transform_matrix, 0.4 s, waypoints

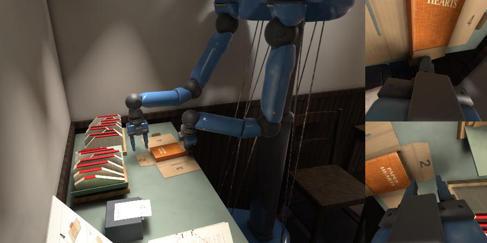R 576 -60 56, -4 4 -100, 100 2 -4, 50. L 355 -20 44, -10 -51 -85, 1 -86 52, 0. Base. Camera 715 1065 680, -27 -87 -41, -95 30 -1
right matrix: -0.017 0.999 -0.040 0.576 0.999 0.019 0.045 -0.060 0.045 -0.039 -0.998 0.056; gripper: 0.050
left matrix: 0.995 0.008 -0.097 0.355 -0.043 -0.856 -0.515 -0.020 -0.087 0.517 -0.852 0.044; gripper: 0.000
base: 0.000 0.000 0.000

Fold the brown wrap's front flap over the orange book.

right matrix: -0.020 0.999 -0.048 0.581 1.000 0.020 0.001 -0.072 0.002 -0.048 -0.999 0.040
left matrix: 0.995 0.010 -0.099 0.365 -0.042 -0.859 -0.510 -0.021 -0.090 0.512 -0.854 0.036
